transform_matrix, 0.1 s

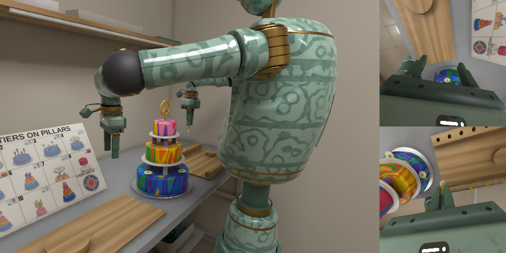R 335 -280 1060, 0 1 -100, -27 -96 -1, 8. L 485 168 1031, 1 2 -100, 76 -65 0, 76. Base. Camera 53 824 1292, 24 -95 -21, -96 -26 6
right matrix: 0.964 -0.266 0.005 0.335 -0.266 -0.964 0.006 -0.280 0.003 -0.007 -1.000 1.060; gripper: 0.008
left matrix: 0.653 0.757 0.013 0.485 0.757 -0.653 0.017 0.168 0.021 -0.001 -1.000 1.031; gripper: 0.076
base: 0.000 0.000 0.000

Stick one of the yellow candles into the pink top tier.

right matrix: 0.964 -0.267 0.006 0.365 -0.267 -0.964 0.004 -0.269 0.005 -0.005 -1.000 1.099; gripper: 0.000
left matrix: 0.653 0.757 0.013 0.485 0.757 -0.653 0.016 0.168 0.021 -0.001 -1.000 1.031
